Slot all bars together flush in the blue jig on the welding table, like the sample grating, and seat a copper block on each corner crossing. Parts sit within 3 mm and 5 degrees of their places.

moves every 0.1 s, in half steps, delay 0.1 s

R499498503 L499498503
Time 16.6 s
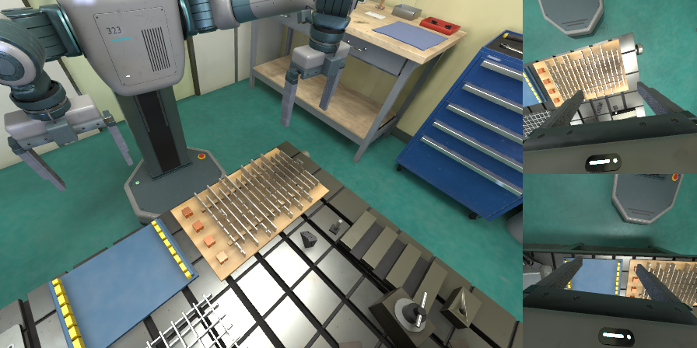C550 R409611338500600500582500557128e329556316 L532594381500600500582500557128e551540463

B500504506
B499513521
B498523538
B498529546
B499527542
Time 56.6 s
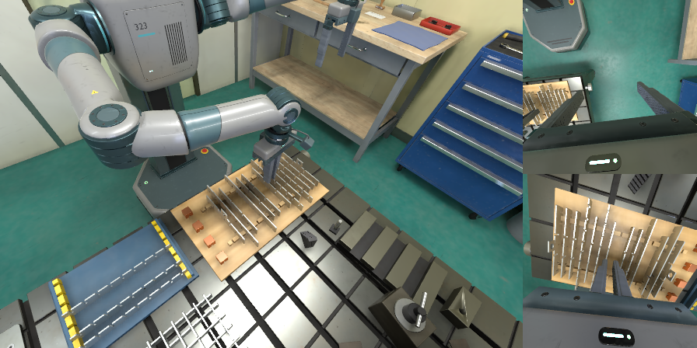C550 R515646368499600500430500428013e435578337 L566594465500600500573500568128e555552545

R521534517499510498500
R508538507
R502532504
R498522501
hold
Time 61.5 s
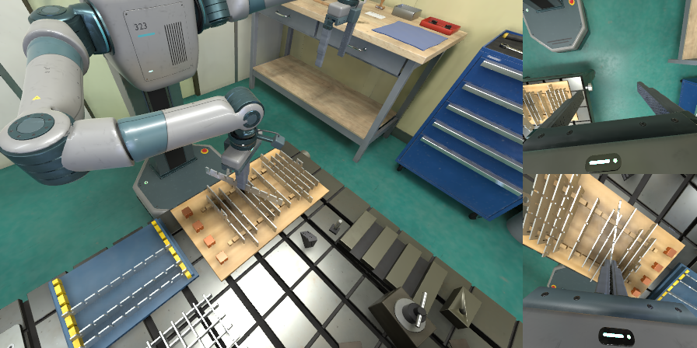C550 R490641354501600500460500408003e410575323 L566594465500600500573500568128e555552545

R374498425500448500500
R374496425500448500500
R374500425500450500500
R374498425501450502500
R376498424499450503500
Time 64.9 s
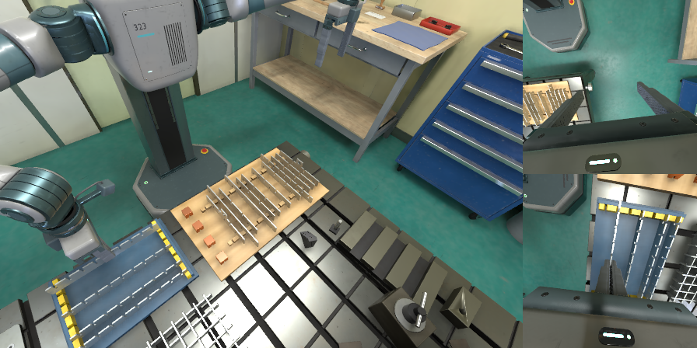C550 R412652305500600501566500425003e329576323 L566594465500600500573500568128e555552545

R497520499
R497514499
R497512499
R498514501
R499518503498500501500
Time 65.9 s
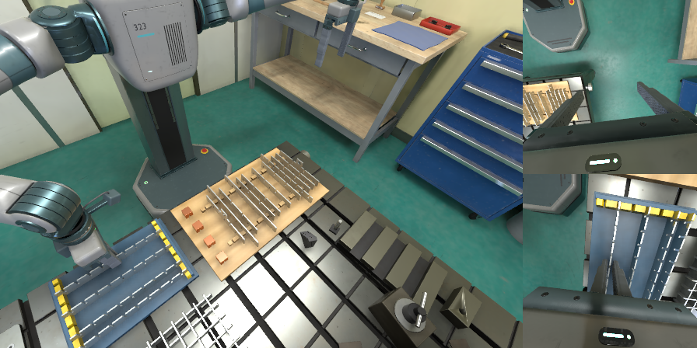C550 R413659305500600501566500424013e330579323 L566594465500600500573500568128e555552545

hold
hold
R498488501
R498476501
R501454502
R504438505500502500500
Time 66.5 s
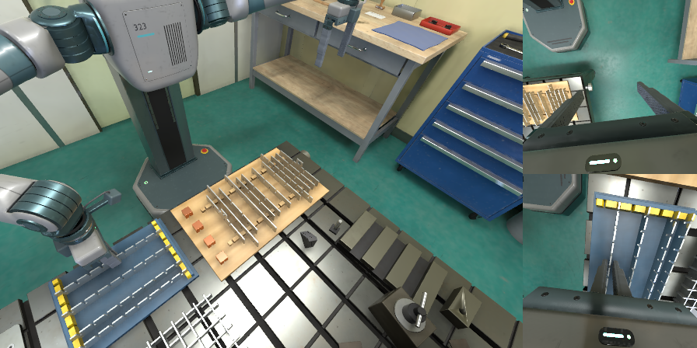C550 R412658305500600500566500424013e330579323 L566594465500600500573500568128e555552545

R516430512500508500500
R533436525500514500500
R557454540500522500500e553486481
R579472554500530500500e570490475
R600486567500538500500
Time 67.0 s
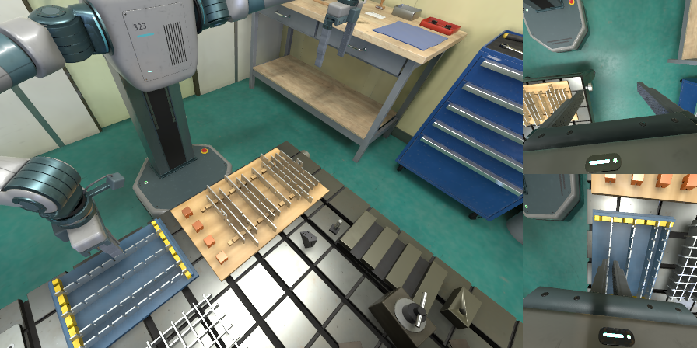C550 R420646310500600500557500418013e336575321 L566594465500600500573500568128e555552545

R612494575500544500500
R619496580500546500500
R623498583500548500500
R624498585500548500500
R625498584500548500500e640506490
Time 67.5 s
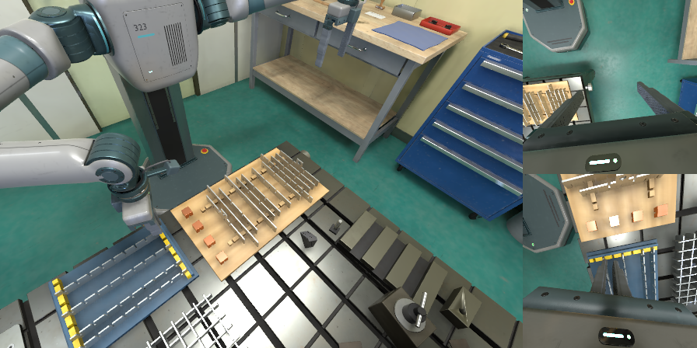C550 R443646325500600500530500405013e359576315 L566594465500600500573500568128e555552545

R625498582499548498500e639506497
R625498582499548498500e642500504
R623500583501550497500
R623498583501550497500
R623498583501548497500
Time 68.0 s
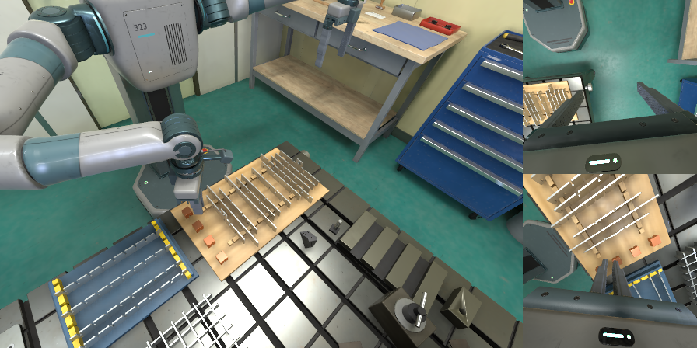C550 R468646340500600500497500400013e386577316 L566594465500600500573500568128e555552545

R624498585500548500500
R623498583500548500500
R624498585499548498500
R623498583499548498500
R623498583499548498500
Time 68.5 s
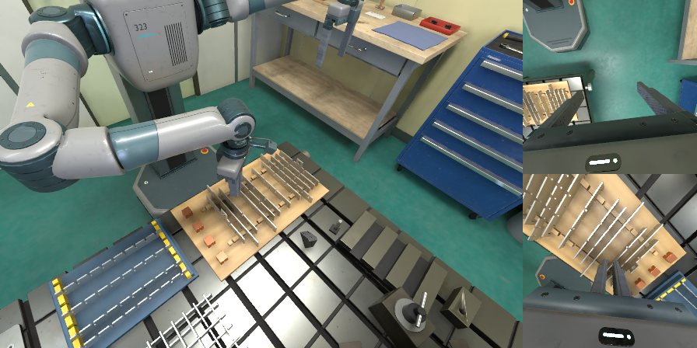C550 R490646355499600500469500405013e408578322 L566594465500600500573500568128e555552545

R623498583499548498500
R623498583499548498500
R619498580499548498500
R615498576499546498500
R600500567499540498500
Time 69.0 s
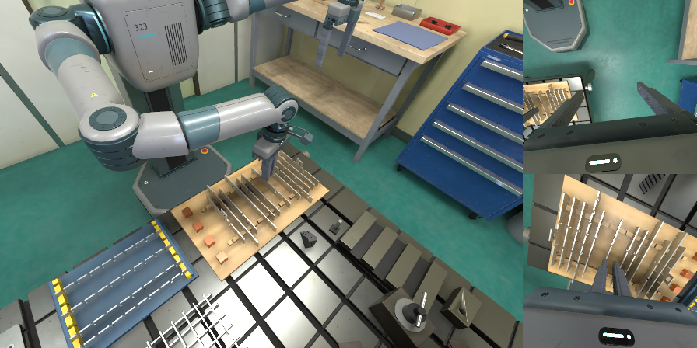C550 R516646372499600500437500422013e438579339 L566594465500600500573500568128e555552545

R584506556498534496500
R560516541498524496500
R538526527498516496500
R519534513
R510538507
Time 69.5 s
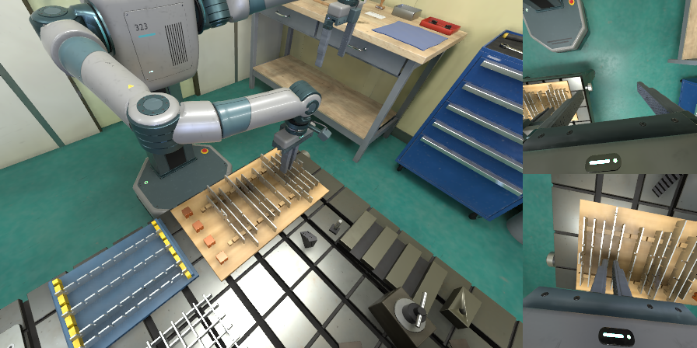C550 R528650380500600500425500434013e449581350 L566594465500600500573500568128e555552545

R502532504
R498522501
hold
hold
hold
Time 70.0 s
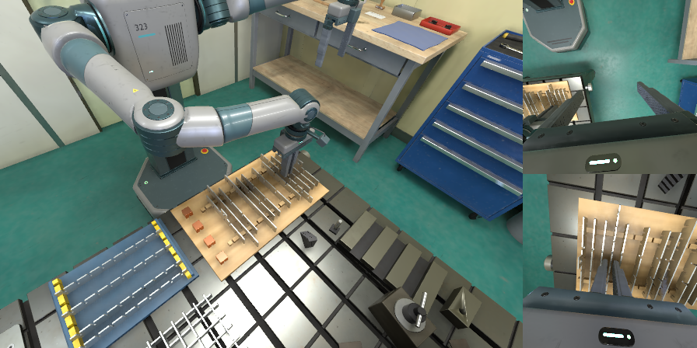C550 R529654380500600500425500434013e449583350 L566594465500600500573500568128e555552545

R498498501
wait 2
R497502499503500501500
R496508500
R495518498
R496524500
R496524500
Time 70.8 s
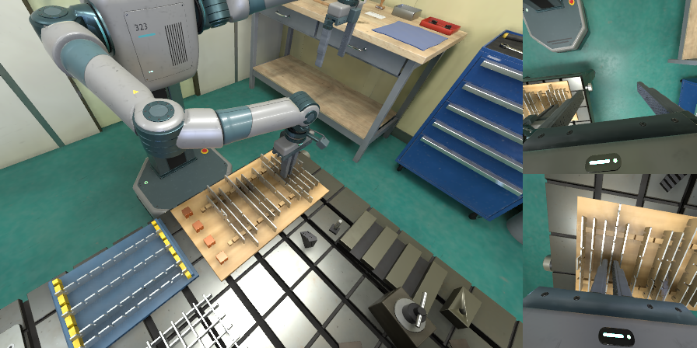C550 R529657380500600501425500434013e449585350 L566594465500600500573500568128e555552545

R497518499
R497510499
hold
hold
R498500501500500500487
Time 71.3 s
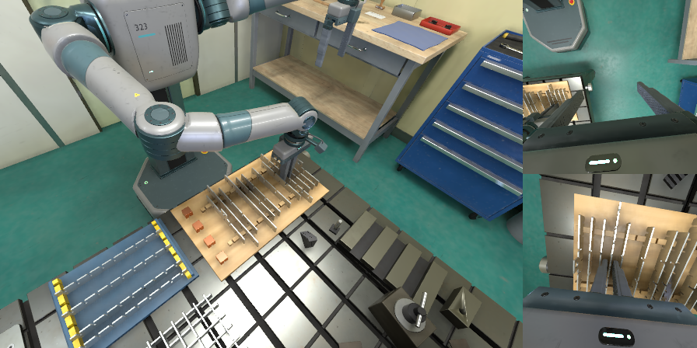C550 R529659380500600501425500434013e449587351 L566594465500600500573500568128e555552545

hold
hold
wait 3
R498488501
R498474501
R498450501
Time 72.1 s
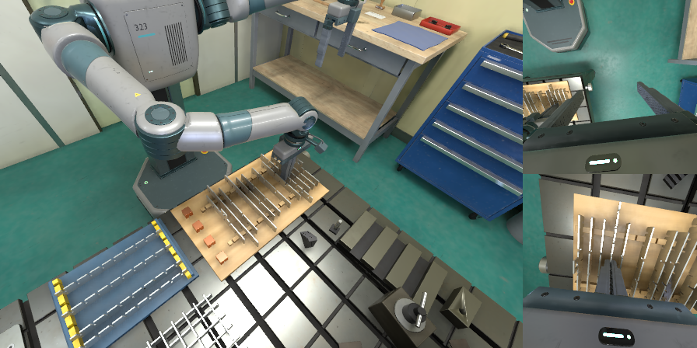C550 R529659380499600501425500434003e449586351 L566594465500600500573500568128e555552545

R496428500
R487412495499496498500
R472408486499492498500
R450424472500484500500
R427450460500476500500
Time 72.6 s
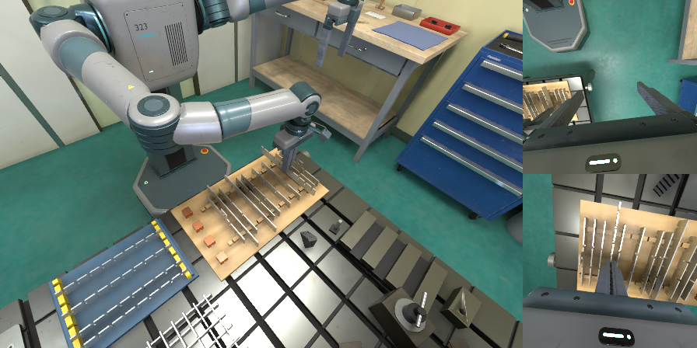C550 R527645379500600500427500432003e446578347 L566594465500600500573500568128e555552545

R403474445501466502500
R385488435501458502500
R373494428501454502500
R367496424500452500500
R363498424500450500500
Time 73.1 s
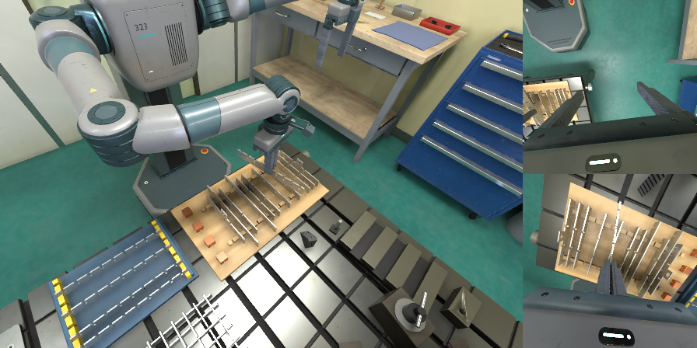C550 R510641369500600500443500418003e432576335 L566594465500600500573500568128e555552545

R363498424501450502500
R363498424501450502500e366494440
R363498424501450502500
R363498424501450502500
R363498424501450502500
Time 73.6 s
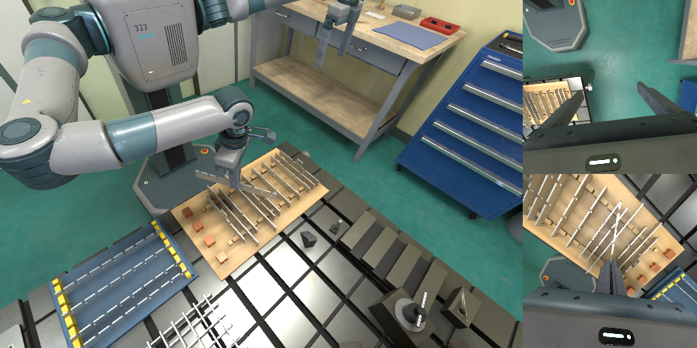C550 R482641353501600500476500403003e400576319 L566594465500600500573500568128e555553545

R363498424501450502500
R363498424500450500500
R363498424500450500500
R364498423500450500500e349492495
R364498423500450500500
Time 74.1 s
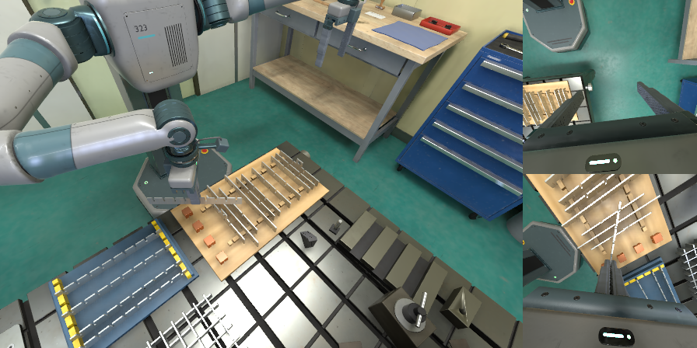C550 R456641338501600500510500401003e370576315 L566594465500600500573500568128e555553545

R364498423498450501500
R363498424498450501500
R364498423499452503500
R368498426501452502500
R373498428501454502500e384492535
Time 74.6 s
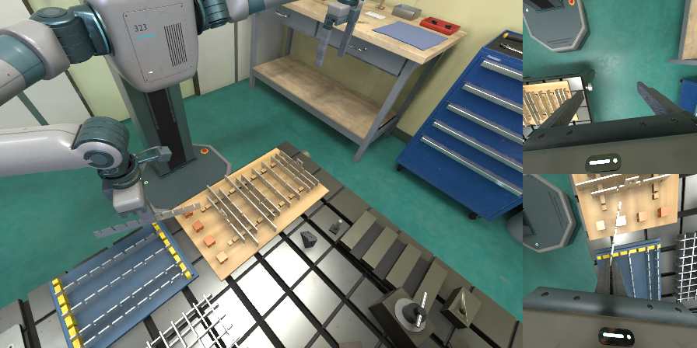C550 R430641322501600500542500409003e342575319 L566594465500600500573500568128e555553545

R386500437500458500500e397490535
R404504447498464501500
R430516461498474501500
R454528475498484501500
R475536487
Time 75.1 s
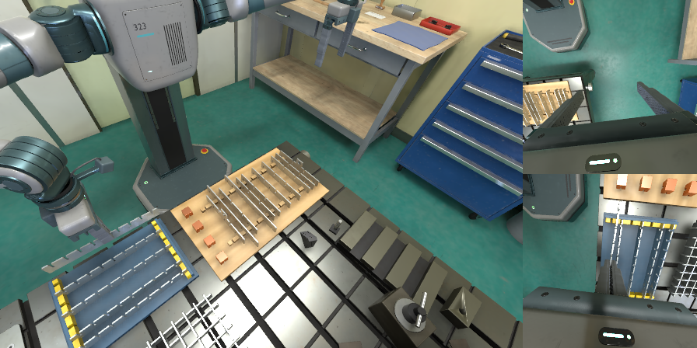C550 R410642311500600501564500423003e325574325 L566594465500600500573500568128e555552545

R488538497500496500500
R496530500
R498520501
R498510501
hold
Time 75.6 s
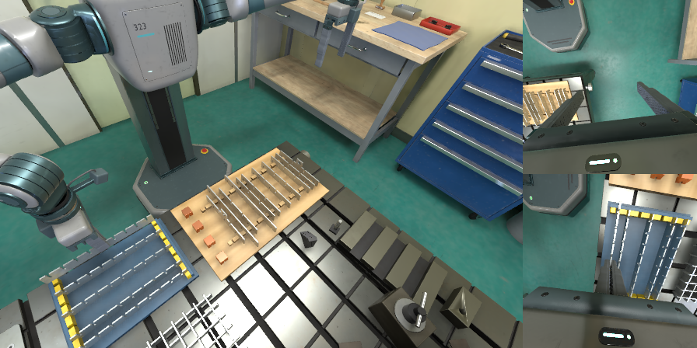C550 R408649310500600501566500424003e324576325 L566594465500600500573500568128e555552545

hold
hold
hold
R499508503
R499518503501500497500
R499528503
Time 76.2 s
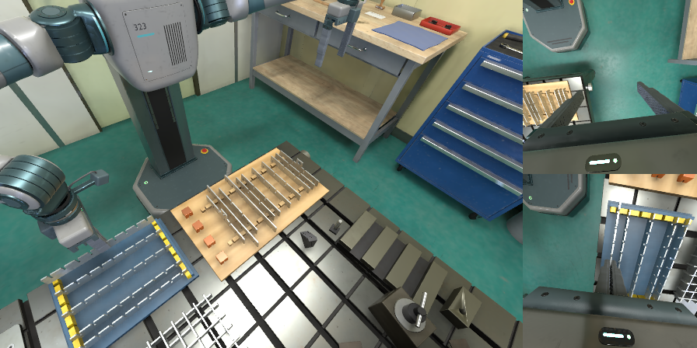C550 R408650310500600501565500424003e324576325 L566594465500600500573500568128e555552545

R498528501503500497500
R496526500
R496520500
R496518500
R498520501498500501500
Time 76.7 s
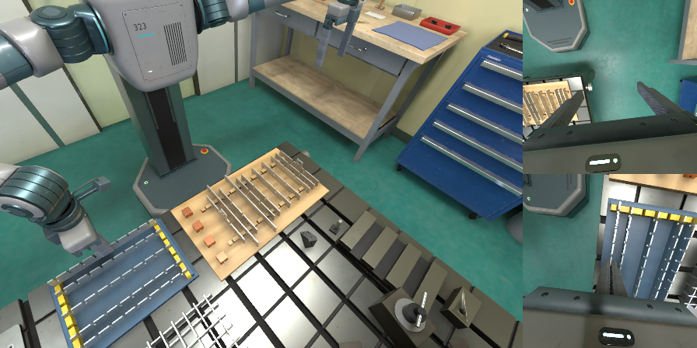C550 R408655310502600502566500424003e324578326 L566594465500600500573500568128e555552545

R499522503497500503500
R499522503495500504510
hold
hold
R501502502
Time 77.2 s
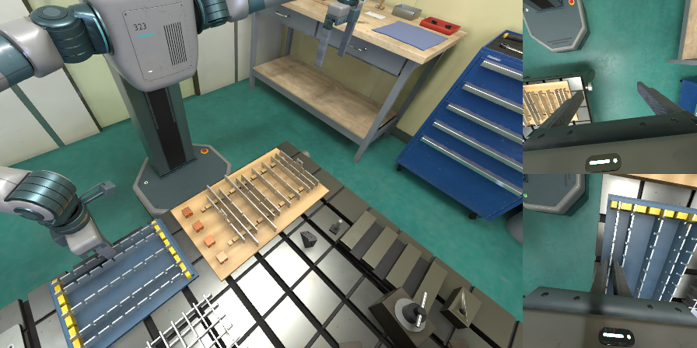C550 R408659310500600500566500424013e325579325 L566594465500600500573500568128e555552545

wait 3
R498498501
hold
hold
R498488501
R498476501
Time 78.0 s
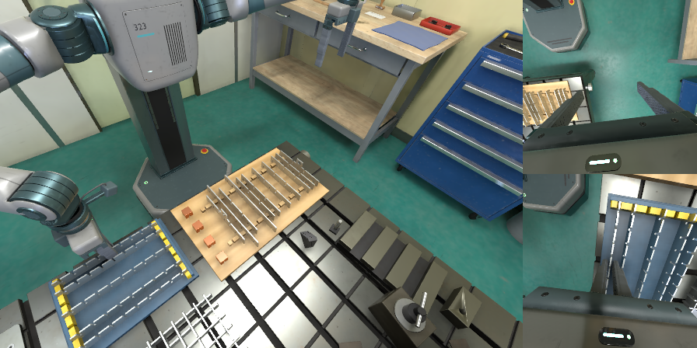C550 R408660310500600500566500424013e325579325 L566594465500600500573500568128e555552545

R501456502
R503440503500502500500
R514432507500508500500
R525434511500516500500
R544452520500528500500e542486481
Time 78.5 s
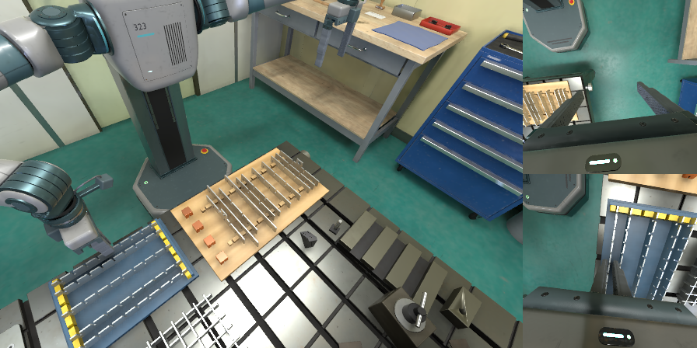C550 R409651311500600500564500423013e326577325 L566594465500600500573500568128e555552545

R559472524500536500500e559490476
R570486528500544500500
R576494532500548500500
R578496533500550500500
R580498532500550500500
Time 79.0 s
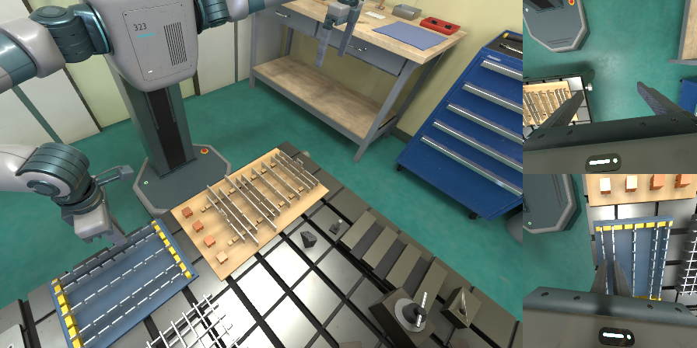C550 R421646315500600500542500409013e338576320 L566594465500600500573500568128e555552545

R580498532500550500500
R580500532500552500500
R578498533500552500500
R578498533499552498500
R578498533499550498500
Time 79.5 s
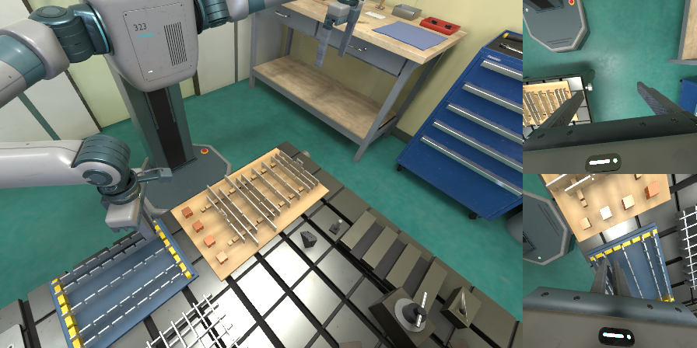C550 R437646321499600500509500400013e354577316 L566594465500600500573500568128e555552545

R580498532499550498500
R580498532500550500500e587502494
R580498532500550500500e591498497
R580498532499550498500
R578500533499550498500
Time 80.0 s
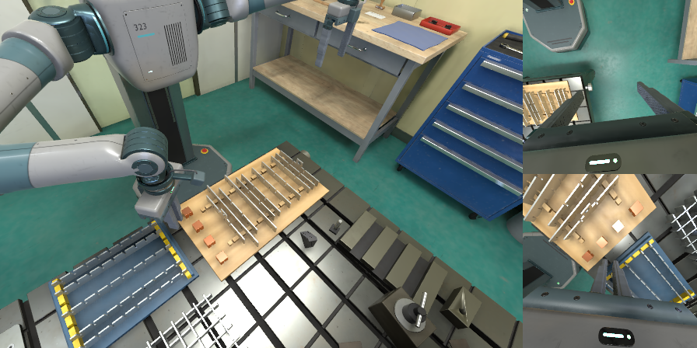C550 R453646327499600500475500403013e371578315 L566594465500600500573500568128e555552545

R578500533499552498500
R578498533500552500500
R580498532500550500500
R577498531500548500500
R570500528499544498500
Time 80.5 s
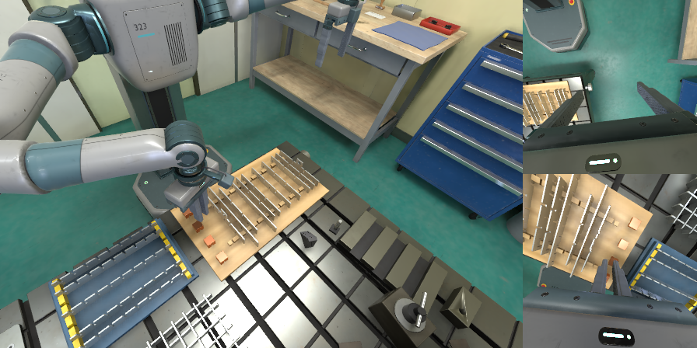C550 R469646333499600500443500418013e387579316 L566594465500600500573500568128e555552545

R562502525499540498500
R546504519499532498500
R533508516499522498500
R519510507499514498500
R509510505
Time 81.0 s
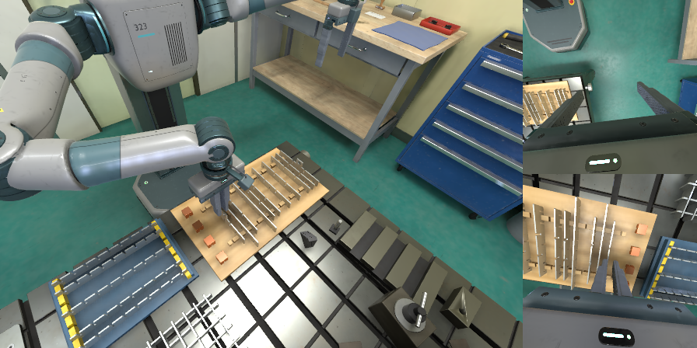C550 R479647338500600500426500433013e397580319 L566594465500600500573500568128e555552545

hold
hold
R498500501500500500500
hold
hold
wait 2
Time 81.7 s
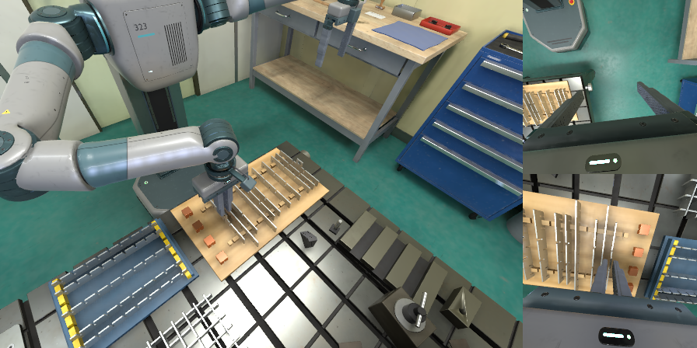C550 R480648338500600500425500434013e397581319 L566594465500600500573500568128e555552545

R497498499
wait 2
R497504499
R497512497
R497522497
R497528499
R497528499
R498524501
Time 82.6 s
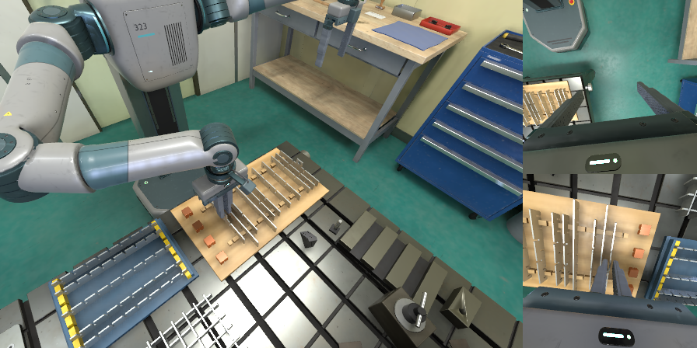C550 R480652337500600500425500434013e397583319 L566594465500600500573500568128e555552545

R497516499
hold
hold
R498500501500500500487
hold
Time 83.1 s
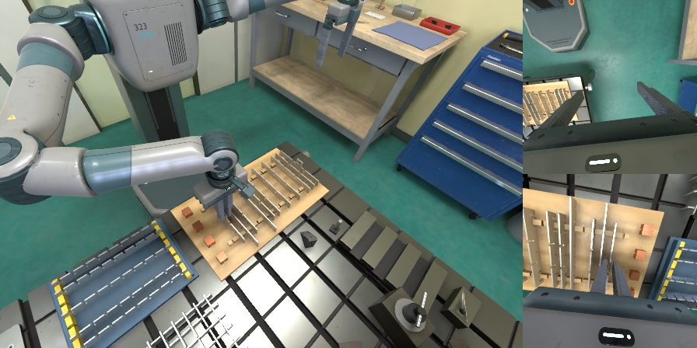C550 R480654337500600500425500434013e397584319 L566594465500600500573500568128e555552545

hold
R496498502
hold
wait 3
R498488501
R497474499
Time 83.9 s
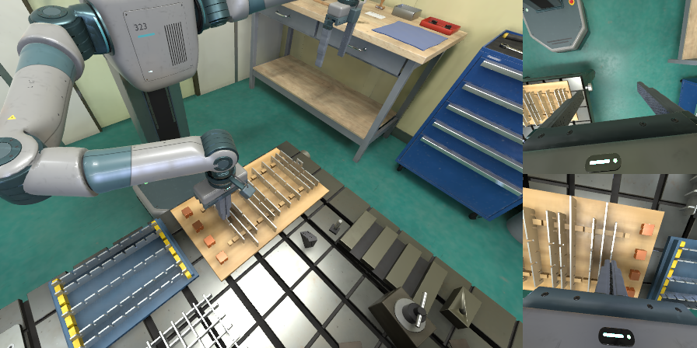C550 R480654338500600500425500434003e397584319 L566594465500600500573500568128e555552545

R497454499
R497440497
R487438491
R471444480
R444460459
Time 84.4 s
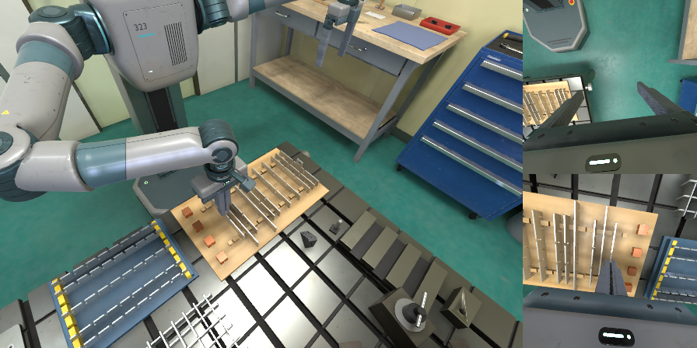C550 R479646337500600500425500434003e395579318 L566594465500600500573500568128e555552545

R418474438
R397488421e389488482
R384494412
R378496408
R377496406500500500500
